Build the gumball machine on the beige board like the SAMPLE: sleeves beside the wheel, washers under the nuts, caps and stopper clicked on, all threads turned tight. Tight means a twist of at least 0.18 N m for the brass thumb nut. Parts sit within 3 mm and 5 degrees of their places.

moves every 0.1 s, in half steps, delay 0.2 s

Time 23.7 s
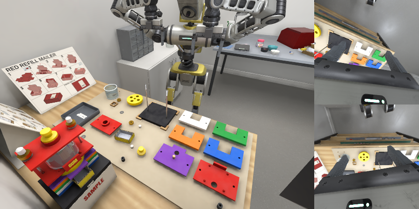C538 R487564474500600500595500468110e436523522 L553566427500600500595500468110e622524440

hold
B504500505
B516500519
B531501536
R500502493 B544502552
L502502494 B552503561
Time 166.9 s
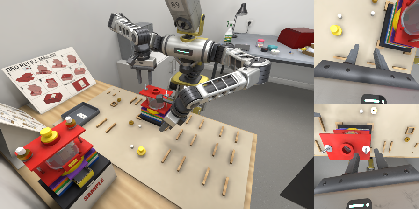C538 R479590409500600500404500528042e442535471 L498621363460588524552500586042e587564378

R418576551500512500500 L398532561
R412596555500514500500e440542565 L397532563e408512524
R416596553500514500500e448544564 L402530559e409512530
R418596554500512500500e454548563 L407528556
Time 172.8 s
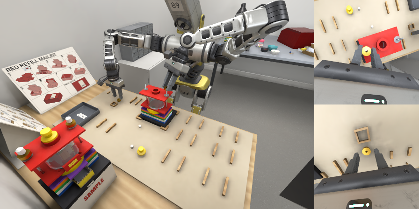C538 R430635440500600500414500551042e419561509 L504591393459588477452500587024e595523398

hold
hold
hold
R502514501 L500510500
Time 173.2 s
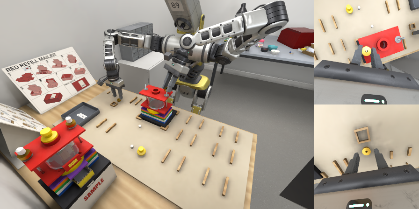C538 R430635440500600500414500551042e419561509 L504592393459588477451500587024e595524398

R502526501 L500520500e494498501
R502530501 L500526500
R500524500 L500522500
R502516501 L502514501
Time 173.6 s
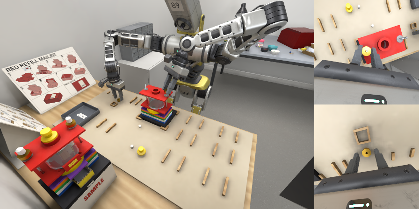C538 R430638440500600500414500551042e419562508 L504595393459588477452500587024e594524398

hold
L500502500500500500490
R500500500500500500474
hold
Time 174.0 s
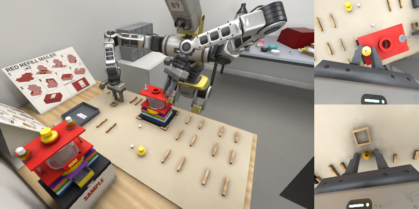C538 R431641440500600500414500551042e419563508 L504597393459588477452500587024e594524397

hold
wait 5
L500502500500500500512
hold
hold
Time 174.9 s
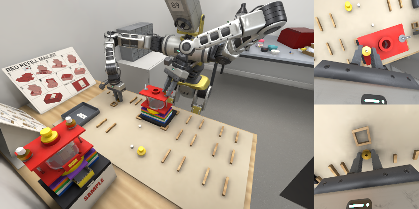C538 R431641440500600500414500551025e419563508 L504597393459588477451500587024e593524397

hold
L501500498506486492500
L505502496517458477500
L506502499525438469500
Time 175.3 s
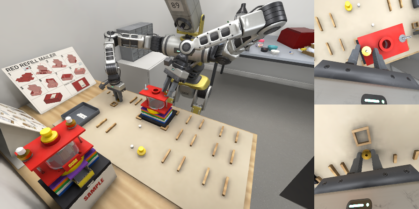C538 R431641440500600500414500551025e419563508 L504598393459588477451500587036e593524397

L503502502531434468500
L505502504535434473500
L504502505538434478500
L501502506531428485500e466506502
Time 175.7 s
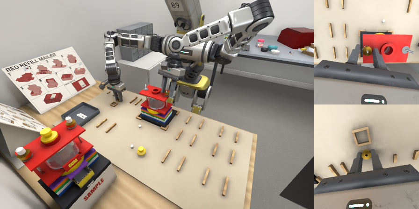C538 R431641440500600500414500551025e419563508 L505598393485597482422500563036e581522399

L499500502516418495500
L500498500503410500500e493490510
L500500500500406500500e500498500
L500502500500406500500e500500500
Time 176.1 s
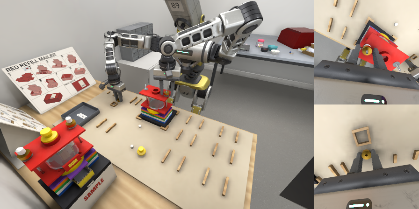C538 R431641440500600500414500551025e419563508 L505598394500600500401500513036e574523400

L500500500500406500500e501502498
L500500500500408500500
L500500500500408500500
L500500500500428500500
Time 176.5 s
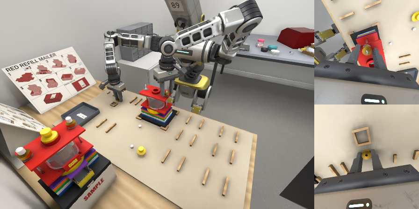C538 R431641440500600500414500551025e419563508 L505598394500600500416500446036e574523400

L500500500500464500500
L501500498500490500500
L500500500
hold
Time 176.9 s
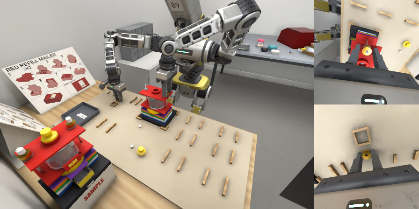C538 R431641440500600500414500551025e419563508 L505598393500600500451500413036e573520403

L500500500500500500480
hold
hold
hold
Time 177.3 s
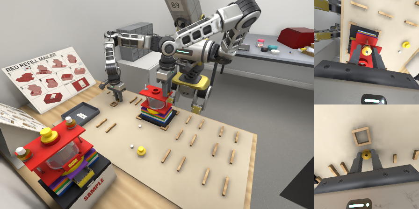C538 R431641440500600500414500551025e419563508 L505598393500600500452500412025e573520403

L499500502500526500500
L499500502500570500500
L499500502500602500500
L499500502500614500500
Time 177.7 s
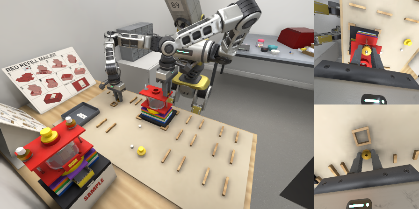C538 R431641440500600500414500551025e419563508 L505598393500600500441500420025e573520403

L500500500500616500500
L500500500500614500500
L500500500500614500500
L502500501500614500500
